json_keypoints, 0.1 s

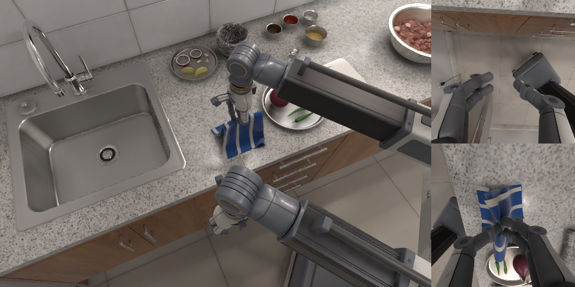R 705 -209 116, 0 -1 -100, 71 -70 1, 0, tips 0 -10 145, 12 5 146, -12 5 146. L 606 103 143, 0 1 -100, -71 -70 0, 33, tips 0 26 145, 12 -24 146, -12 -24 146. Camera 578 261 858, 19 -43 -88, -93 -37 -1
{"right": {"points": [705.0, -208.5, 235.7, 698.1, -202.2, 115.6, 712.3, -216.3, 115.7], "thumb": [0.0, -10.4, 145.0], "index": [11.5, 4.7, 146.1], "middle": [-11.5, 4.8, 146.5]}, "left": {"points": [606.4, 102.4, 262.9, 587.3, 84.5, 142.8, 625.1, 122.1, 143.0], "thumb": [0.0, 26.3, 145.2], "index": [11.5, -24.5, 146.4], "middle": [-11.5, -24.0, 146.2]}}

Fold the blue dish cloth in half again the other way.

{"right": {"points": [678.8, -185.0, 275.2, 671.8, -178.6, 155.1, 685.9, -192.7, 155.2], "thumb": [0.0, 4.1, 137.6], "index": [11.5, -6.4, 140.8], "middle": [-11.5, -7.0, 140.9]}, "left": {"points": [606.6, 102.4, 262.7, 587.5, 84.5, 142.6, 625.3, 122.1, 142.8], "thumb": [0.0, 26.0, 145.1], "index": [11.5, -24.8, 147.1], "middle": [-11.5, -24.1, 146.1]}}
